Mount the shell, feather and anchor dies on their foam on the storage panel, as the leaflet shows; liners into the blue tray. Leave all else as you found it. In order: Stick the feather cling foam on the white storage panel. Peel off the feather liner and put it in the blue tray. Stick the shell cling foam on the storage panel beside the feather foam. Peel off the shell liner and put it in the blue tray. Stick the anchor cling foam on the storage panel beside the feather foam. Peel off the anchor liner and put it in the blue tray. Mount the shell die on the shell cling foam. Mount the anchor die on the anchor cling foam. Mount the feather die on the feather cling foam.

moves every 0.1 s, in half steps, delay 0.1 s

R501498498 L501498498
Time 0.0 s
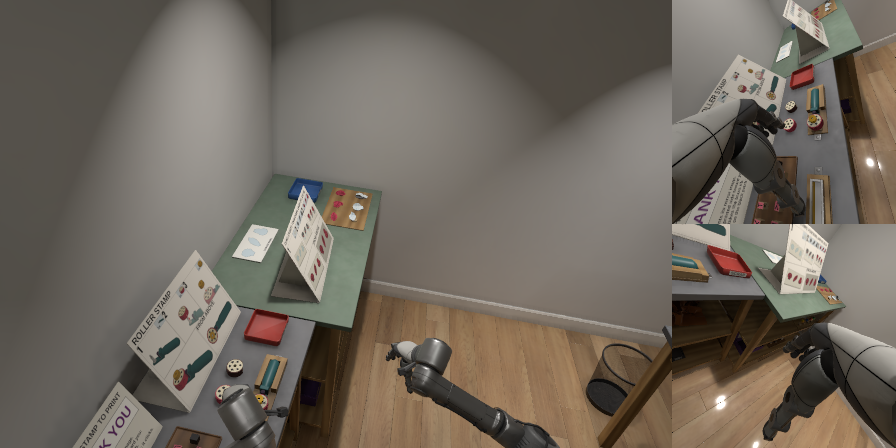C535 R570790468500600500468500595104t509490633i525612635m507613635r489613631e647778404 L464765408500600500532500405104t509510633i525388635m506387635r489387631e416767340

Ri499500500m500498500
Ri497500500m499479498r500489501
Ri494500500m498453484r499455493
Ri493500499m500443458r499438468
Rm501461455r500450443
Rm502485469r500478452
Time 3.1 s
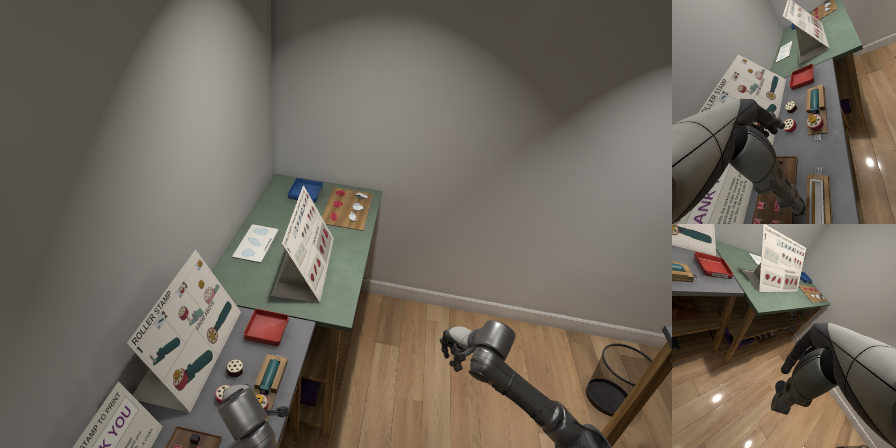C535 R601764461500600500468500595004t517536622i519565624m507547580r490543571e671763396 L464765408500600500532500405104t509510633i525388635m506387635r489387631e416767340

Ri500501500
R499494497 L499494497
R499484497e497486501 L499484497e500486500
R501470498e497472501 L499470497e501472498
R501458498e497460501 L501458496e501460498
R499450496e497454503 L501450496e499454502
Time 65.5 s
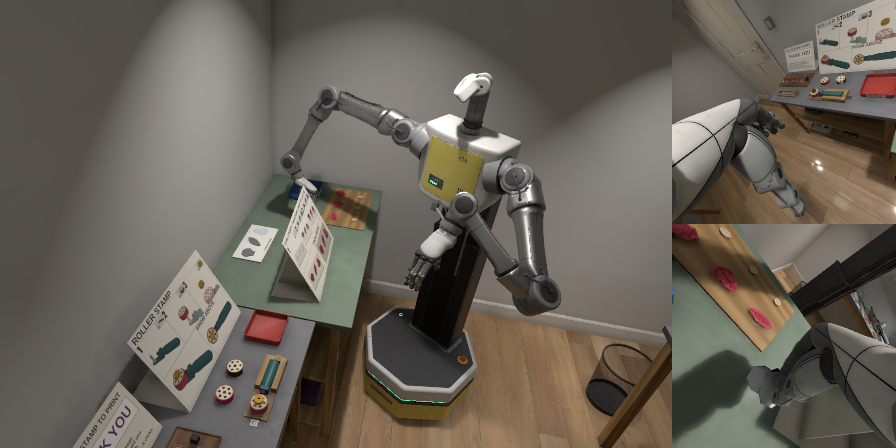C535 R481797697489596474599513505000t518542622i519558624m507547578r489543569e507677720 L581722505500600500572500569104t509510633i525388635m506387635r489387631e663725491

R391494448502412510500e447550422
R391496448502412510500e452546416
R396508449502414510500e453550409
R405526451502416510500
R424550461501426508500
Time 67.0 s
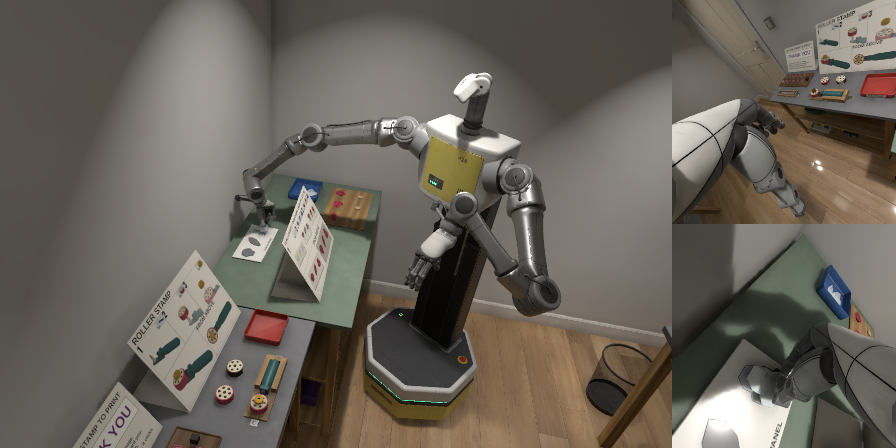C535 R442813679512596474528522594000t518542622i519558624m507547578r489543569e494703687 L581722505500600500572500570104t509510633i525388635m506387635r489387631e663725491

hold
R504496500
R504494500
hold
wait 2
R498508501498498501500
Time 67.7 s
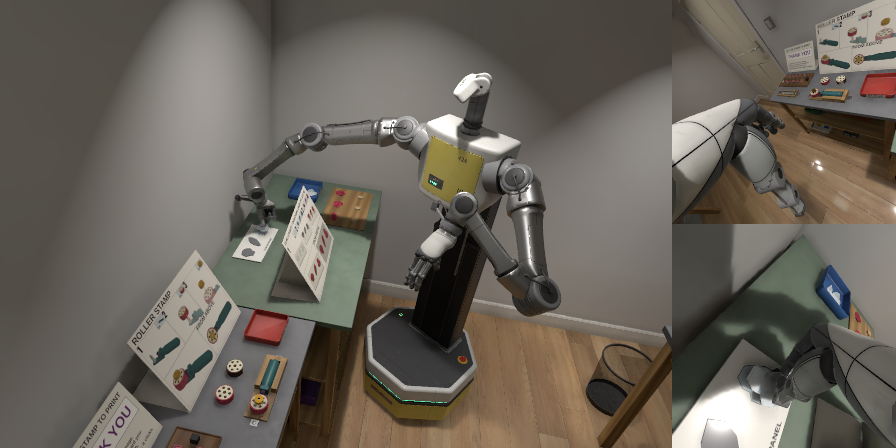C535 R443812679512596474528522594000t518542622i519558624m507547578r489543569e494703687 L581722505500600500572500569104t509510633i525388635m506387635r489387631e663725491

R494518500
R496520501
R500516500
R502508499
R502504499
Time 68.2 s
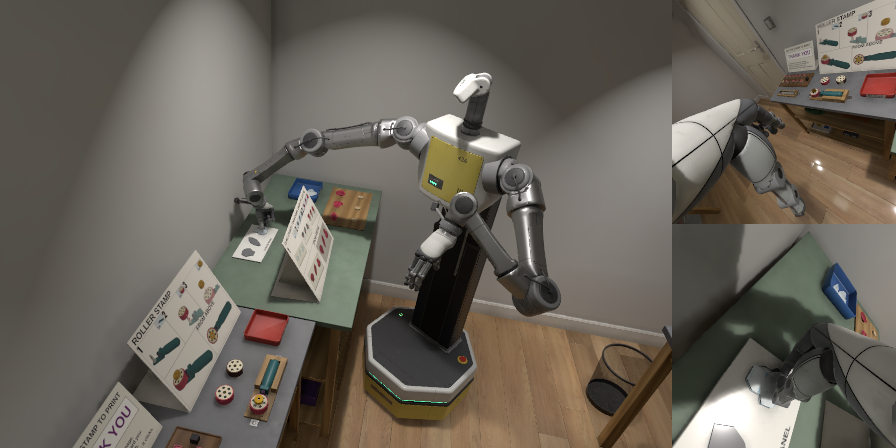C535 R441817679512596473527523594000t518542622i519558623m507547578r489543569e494708685 L581722505500600500572500569104t509510633i525388635m506387635r489387631e663725491

R502504499
hold
R502504499
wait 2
Rt500502499i500499500
Rt500505499i500497499m500500498r500501498
Rt501507498i501494498m500500497r500500497
Rt501507498m500500497r500500497
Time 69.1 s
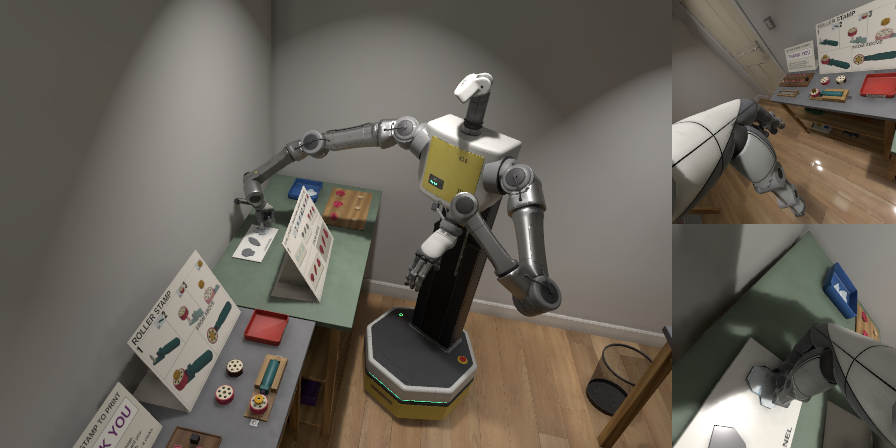C535 R441817679512596474527523594000t518542622i520556622m507547577r489544568e494709684 L581722505500600500572500569104t509510633i525388635m506387635r489387631e663725491

R504498499t501507498m500500497r500500497
R504494499t501507498m500500497r500501497
R504490500t501507497i501494497m500500497r500501497
R505482502t500507497m500500497r500501497
R505472502
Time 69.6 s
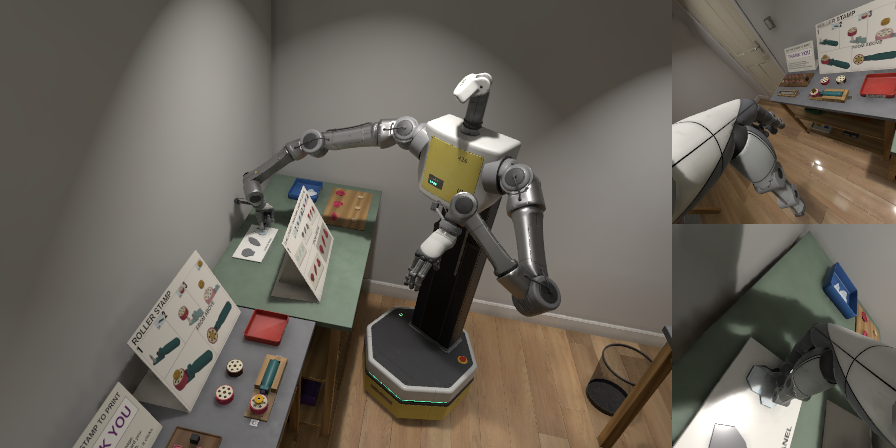C535 R441817679512596473527523594000t518543622i520556623m507547572r489544563e494708685 L580722505500600500572500569104t509510633i525388635m506387635r489387631e663725491

R504464500t500507497m500501497r500501498
R503460501
R504460500
R503472501
hold
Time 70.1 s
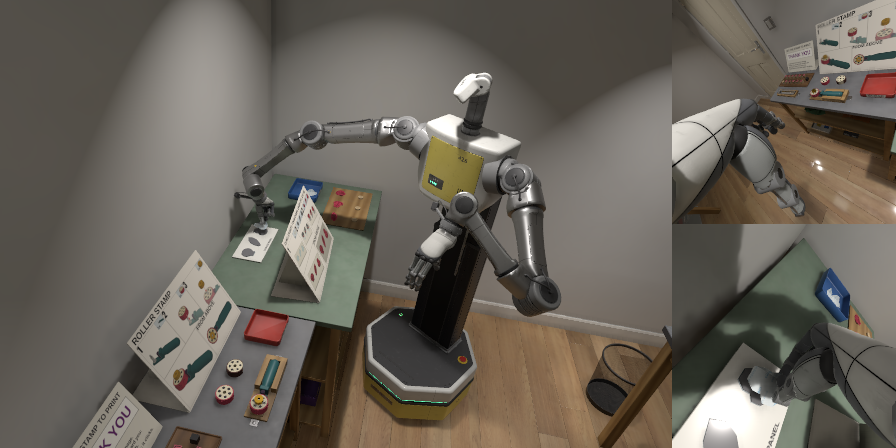C535 R442809679512596473527523594000t519544622i520555623m507548568r489546561e493700689 L581722505500600500572500570104t509510633i525388635m506387635r489387631e663725491

hold
hold
R509484512
R516468528499500503500
R527460558500498504500
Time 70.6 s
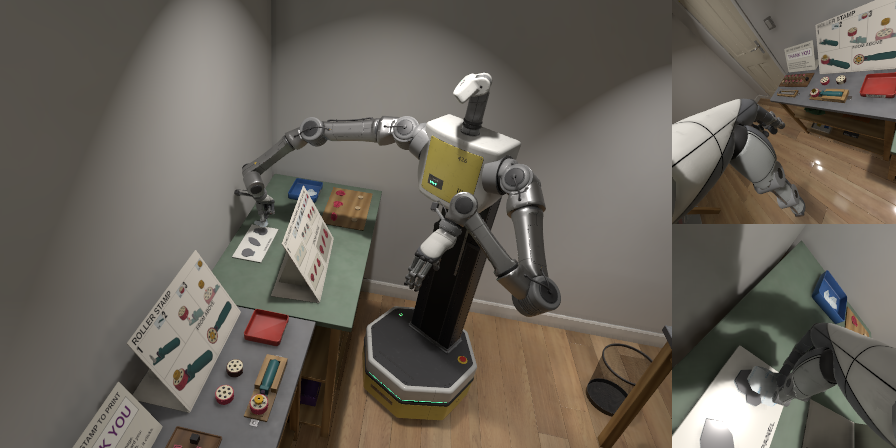C535 R442806681512596473527523594000t519544622i520555623m507548568r489546561e493698690 L580722505500600500572500569104t509510633i525388635m506387635r489387631e663725491

R538466584500498504500
R547478606500500504500
R550490616500500506500
R552496619500498506500
R552496619500498506500
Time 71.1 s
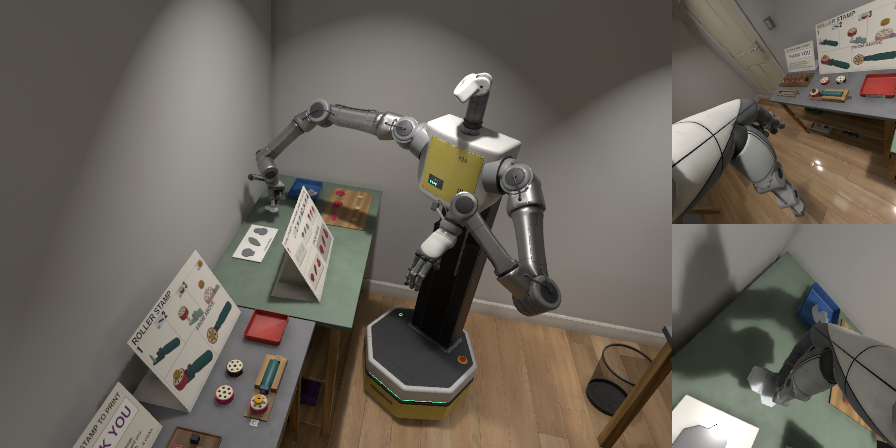C535 R452801705507596474525524594000t519544622i520555623m507548568r489546561e500684708 L581722505500600500572500569104t509510633i525388635m506387635r489387631e663725491

R552496621500498506500
R554498619500498506500
R554498619500500506500
R552498619500500506500
R552496619500498506500
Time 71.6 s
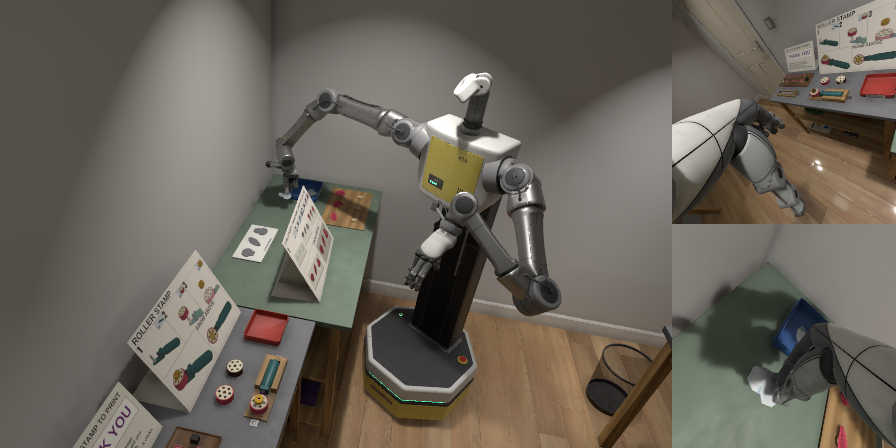C535 R466801739502596474522525594000t519544622i520555623m507548568r489546561e511675724 L581722505500600500572500569104t509510633i525388635m506387635r489387631e663725491

R552498619500498506500e523488525
R550508616500498506500
R547520608501500508500
R539540588
R531554567502500506500
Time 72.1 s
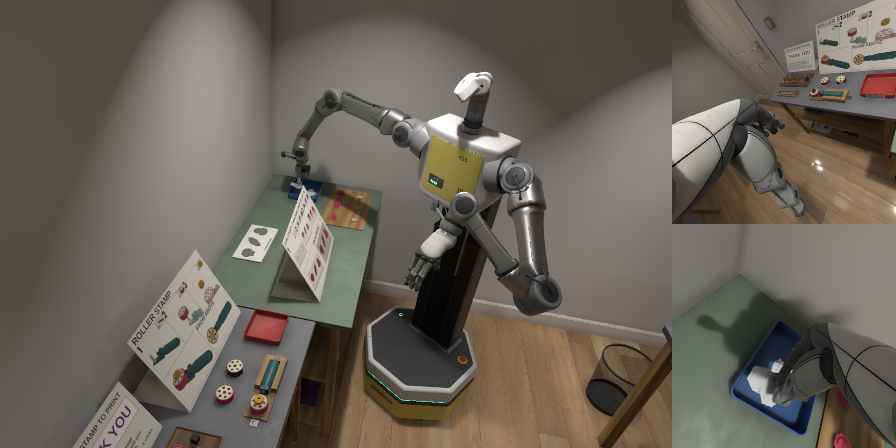C535 R478805767497596474520526594000t519544622i520555623m507548568r489546561e517678731 L581722505500600500572500569104t509510633i525388635m506387635r489387631e663725491

R521556541
R513544523501500504500
R507524508
R505508502501500502500
hold
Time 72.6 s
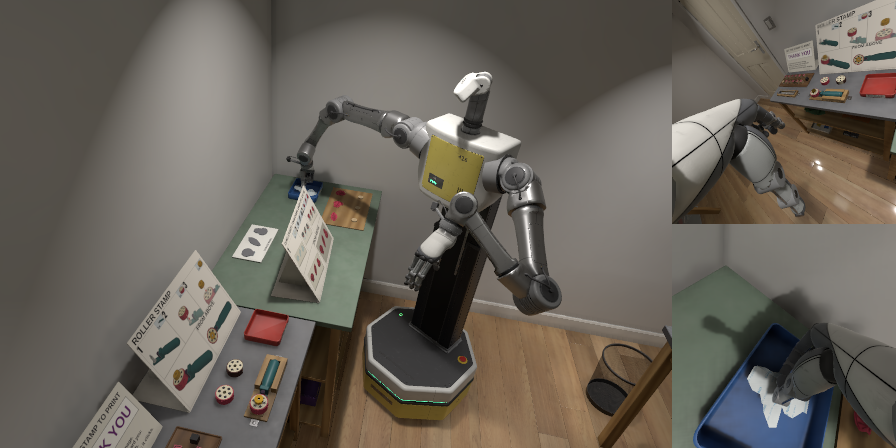C535 R480815774495597474519526595000t519544622i520555623m507548568r489546561e519688733 L581722505500600500572500569104t509510633i525388635m506387635r489387631e663725491

hold
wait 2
R501498497
R501500497t500507498m500501499r500501500
hold
hold
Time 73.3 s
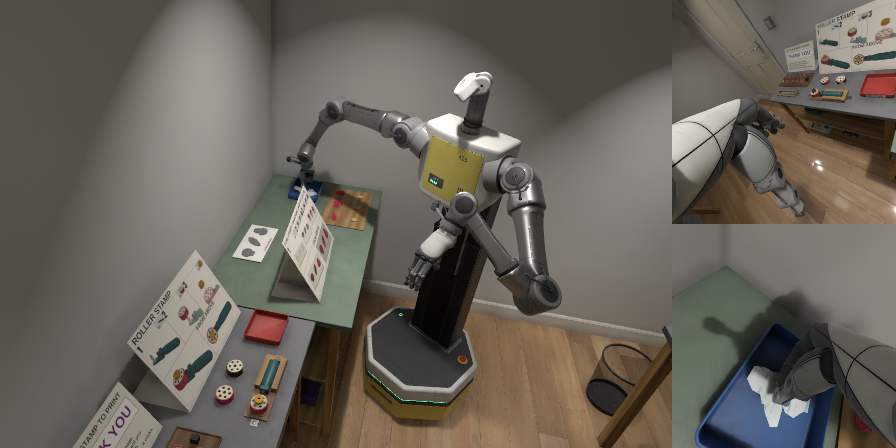C535 R480815773495597474519526595000t519544622i520556623m507548568r489546560e519688733 L581722505500600500572500569104t509510633i525388635m506387635r489387631e663725491

hold
R504492500t500503499i501497499
R504488500t500500499i500499500
R503488501t500499500i500501500
R503492501
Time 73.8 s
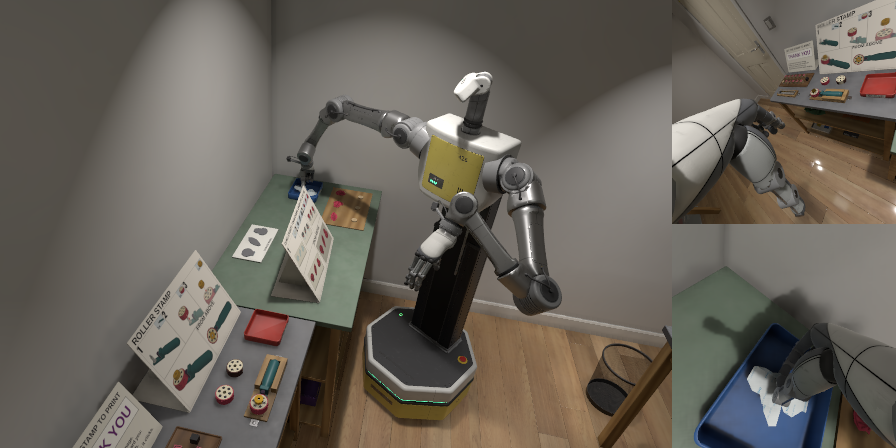C535 R481814773495597474519526595000t518542622i520556623m507549567r489547561e519687733 L581722505500600500572500569104t509510633i525388635m506387635r489387631e663725491

R503490501t500499500i500501500
R502484499i500501500
R502476499t499495500i499506500m500500501
R504470499t499492500i499509500m500499506r500498505
R513462501502498499500t498490500i498511500r500497507
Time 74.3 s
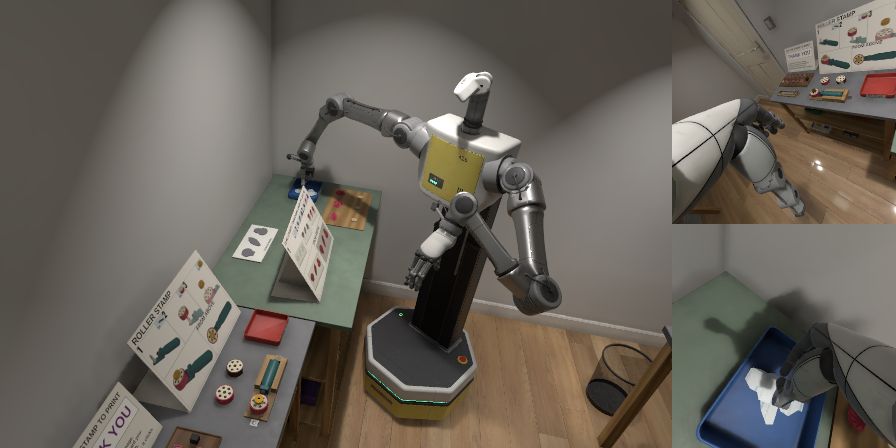C535 R481810773495597474519526595000t518539622i519561623m507549568r489547561e519684733 L581722505500600500572500569104t509510633i525388635m506387635r489387631e663725491

R530458499504494499500t498489500i498511500m500500506r500497507
R559456498510490498500t498489500i498511500m500500506r500499505
R585458497514486497500t498489500i498511500m500499506r500500504
R592472494512486497500t498489503i499511503
R588490495512488497500i499508503m500500502
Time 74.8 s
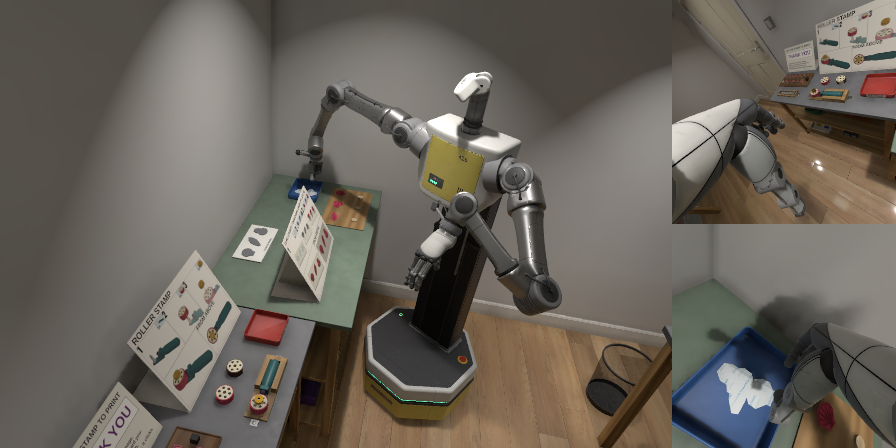C535 R496800773498598483510517598028t515520623i516581624m507547579r489543571e519667732 L581722505500600500572500570104t509510633i525388635m506387635r489387631e663725491

R587500496512488497500
R585500497511488496500t500499500
R585500497511488496500
R585500497514488497500
R585512496514488499500
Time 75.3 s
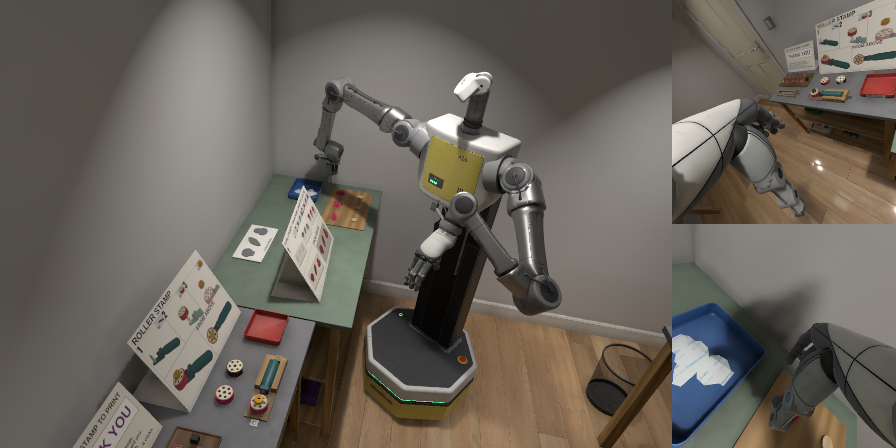C535 R517800773502600492500508600034t514516625i516585626m507547580r489543571e518666730 L581722505500600500572500569104t509510633i525388635m506387635r489387631e663725491

R585530496514488499500
R571542495513488499500e491562499
R551540497509492501500
R525528499504496500500
R513512499
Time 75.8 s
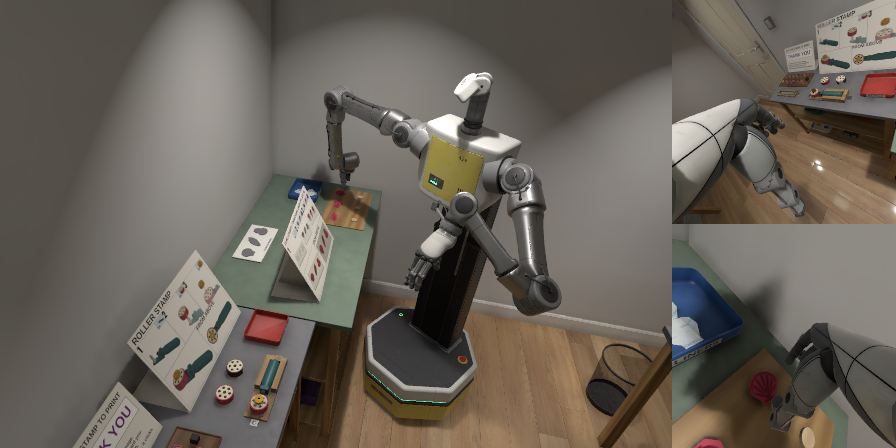C535 R532809772502600500492500600034t514516625i516585626m507547580r489543571e516678730 L581722505500600500572500569104t509510633i525388635m506387635r489387631e663725491

hold
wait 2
R503498501
hold
R503498503
hold
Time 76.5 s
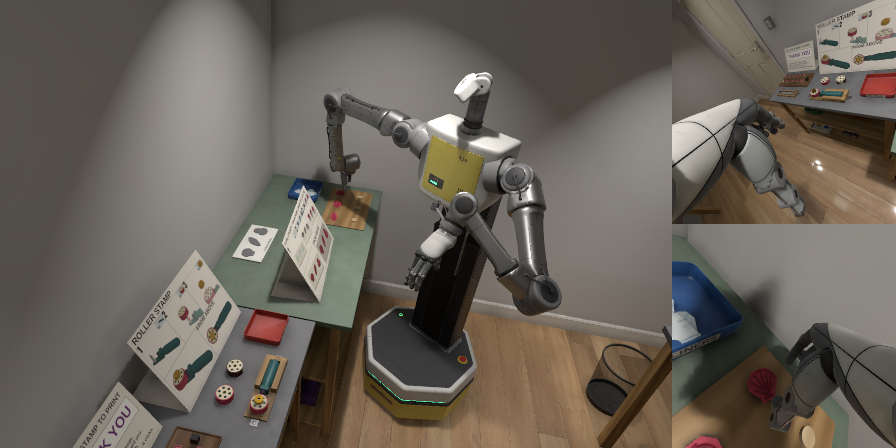C535 R533809772502600501492499600034t514516625i516585626m507547580r489543571e516678730 L581722505500600500572500570104t509510633i525388635m506387635r489387631e663725491

hold
R502500499
R495510498501500502500
R485520495500498504500
R484526493
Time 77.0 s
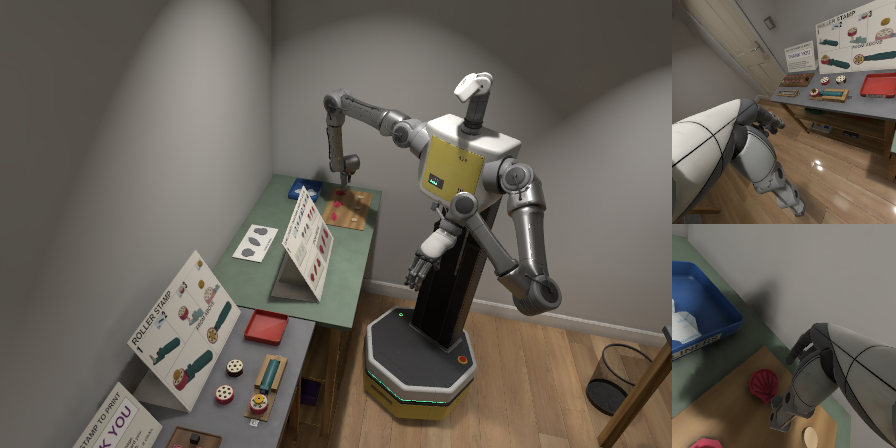C535 R532811772502600501492499600034t514516625i516585626m507547580r489543571e516679730 L581722505500600500572500569104t509510633i525388635m506387635r489387631e663725491

R488524496499500503500
R495524498
R500520500
R502512499
hold
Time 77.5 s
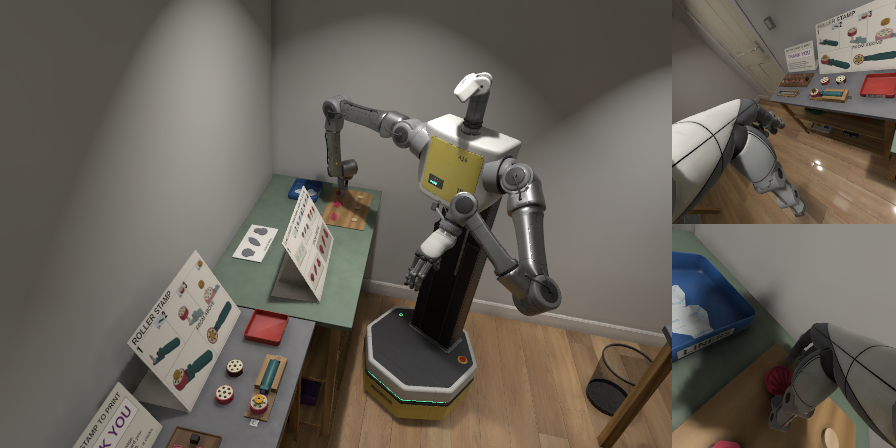C535 R529817771500600500491500600034t514516625i516585626m507547580r489543571e516686730 L581722505500600500572500569104t509510633i525388635m506387635r489387631e663725491

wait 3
Rt500502498i500498498
Rt501505497i501495497
Rt501508498i501492498
Rt501509499i501491499
Rt500500502i500498500
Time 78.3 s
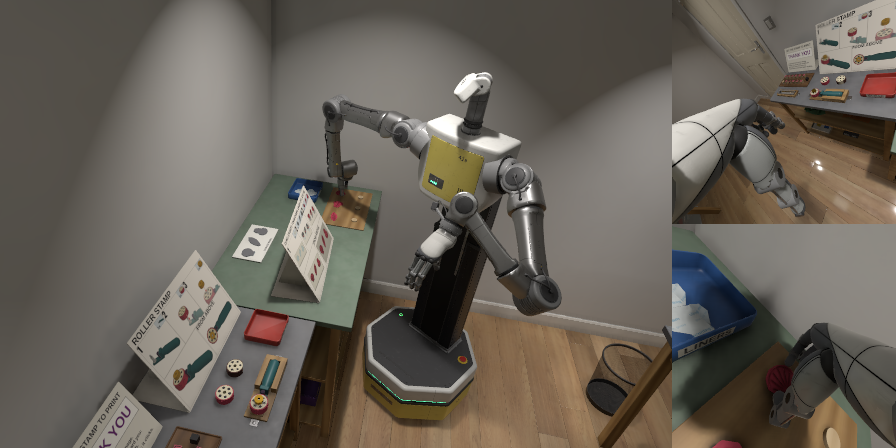C535 R529817771500600500491500600025t515522622i517579624m507547580r489543571e516686729 L581722505500600500572500570104t509510633i525388635m506387635r489387631e663725491

Rt499498502i500498499r500500499
Rt499500501i501496498m500500496r500500497
Rt500502500
R503496501t500504498i500496499r500500497
R504494499t500504498m500500497r500500497
R504492499m500500497r500500497
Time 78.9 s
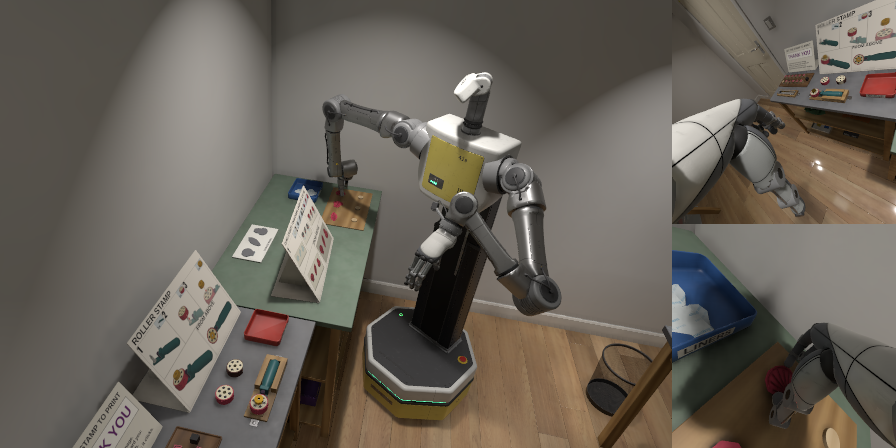C535 R529817771500600500491500600026t515521624i517578623m507547576r489543568e516686730 L581722505500600500572500569104t509510633i525388635m506387635r489387631e663725491

R502486499t501506498i501495500m500500497r500500497
R503478501m500500497r500501497
R503468501i501494499m500500497
R503464501
R502474499t500504499m500501498r500501499
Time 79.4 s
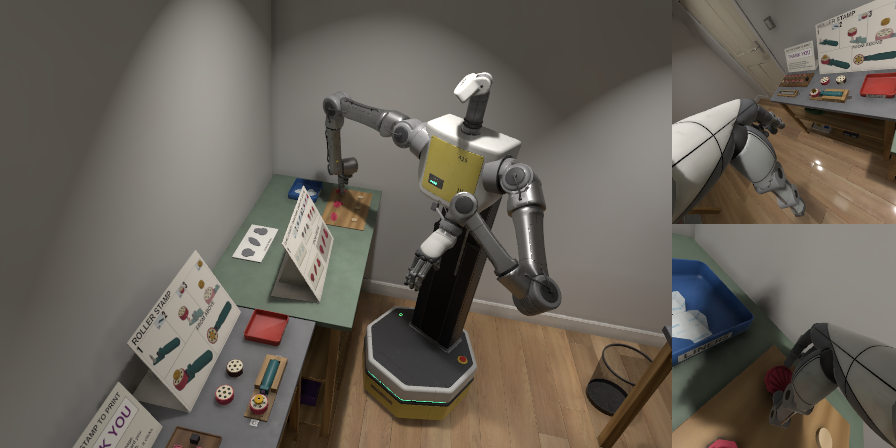C535 R529813771500600500491500600026t515521622i517578624m507547571r489544563e516681730 L581722505500600500572500569104t509510633i525388635m506387635r489387631e663725491

hold
hold
R501498502
R500496500
R497482493
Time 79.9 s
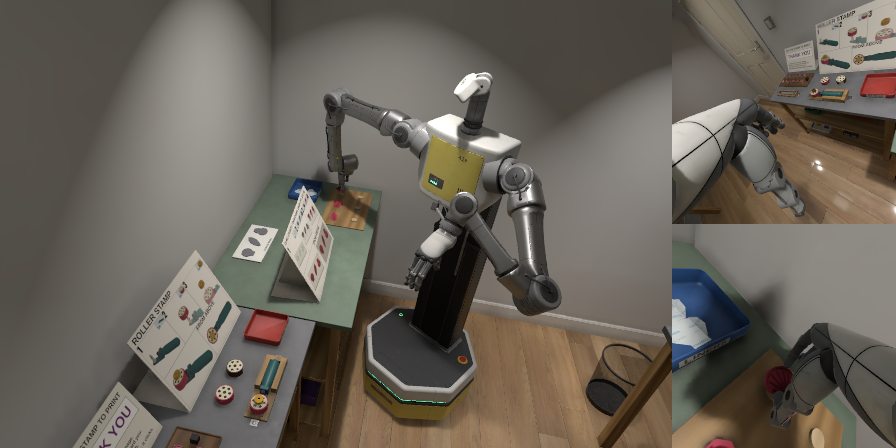C535 R529810771500600500491500600026t515521622i517577624m507548569r489545562e516678730 L581722505500600500572500570104t509510633i525388635m506387635r489387631e663725491

R488466481501498502500
R466450464501494502500
R444444447499492503500
R426454433498492501500
R412466425498492501500
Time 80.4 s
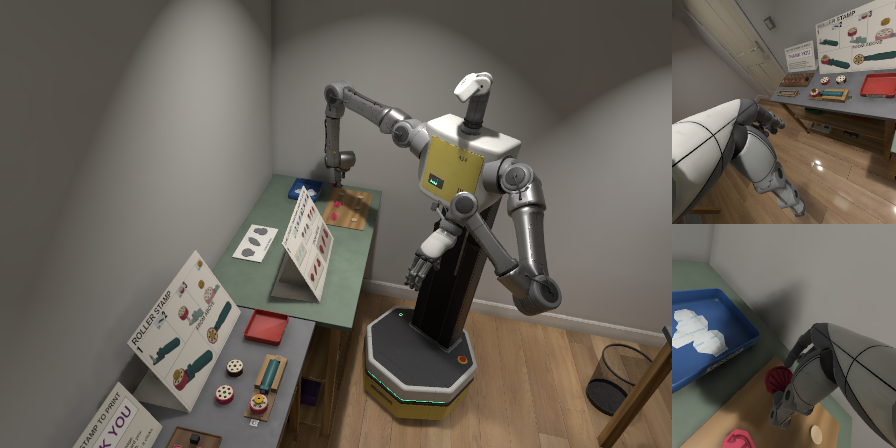C535 R520799763499600501487499599026t515521622i517577624m507548569r489545562e517665729 L581722505500600500572500570104t509510633i525388635m506387635r489387631e663725491

R404476422499492503500
R404476422499492503500
R406478421499490503500
R404476422499490503500
R404476422497492503500
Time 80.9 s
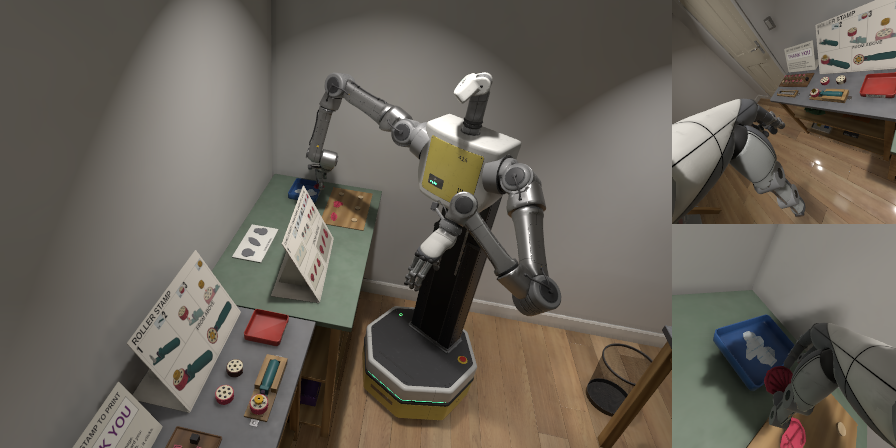C535 R495793742498600500480499598026t515521622i517577624m507548569r489545562e516660727 L581722505500600500572500569104t509510633i525388635m506387635r489387631e663725491

R404476422497492503500
R404476422499490503500
R406476421499490503500
R406476421499492503500e472518472
R406478421500492504500
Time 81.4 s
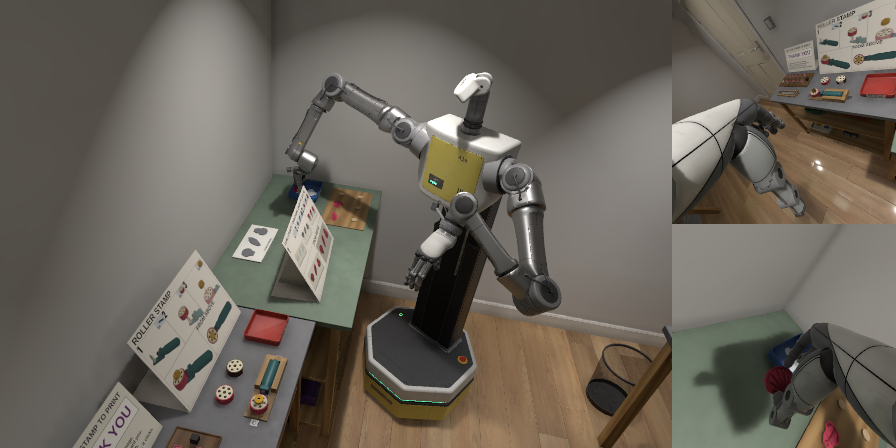C535 R472788724497600499473500596026t515521622i517577624m507548569r489545562e513662724 L581722505500600500572500570104t509510633i525388635m506387635r489387631e663725491

R404476420500490504500
R410480420499490503500
R415486411499490503500
R425494403500490504500
R436506394500490504500
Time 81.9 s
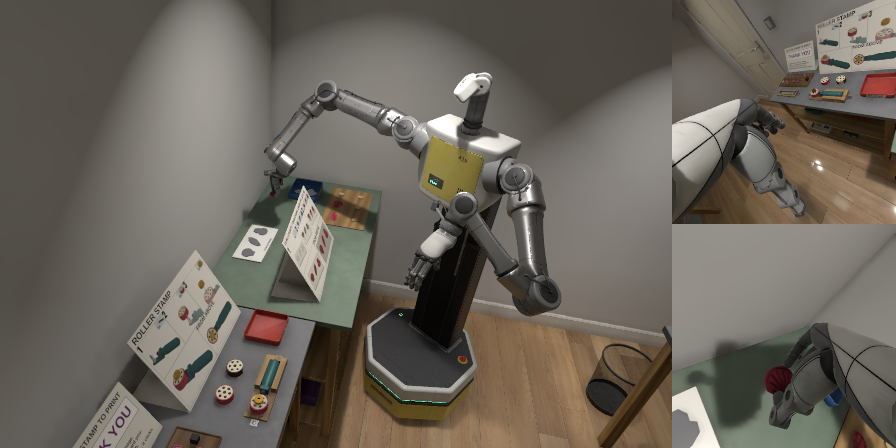C535 R445783700495600498464500593026t515521622i517577624m507548569r489545562e503671713 L581722505500600500572500570104t509510633i525388635m506387635r489387631e663725491

R449516387500490504500
R466526382500490504500
R478534380500492504500
R488540382499492503500e467554416
R492542383499492503500e472552412
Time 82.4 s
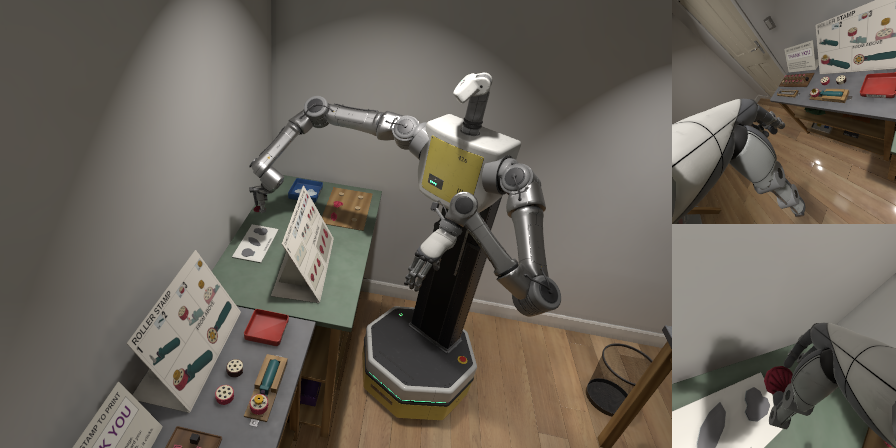C535 R434789674493600498458499591026t515521622i517577624m507548569r489545562e495682699 L581722505500600500572500570104t509510633i525388635m506387635r489387631e663725491

R494544386499490503500
R493550391499492503500
R495556407499492503500t502505499
R497558428500494504500
R500550452499496503500
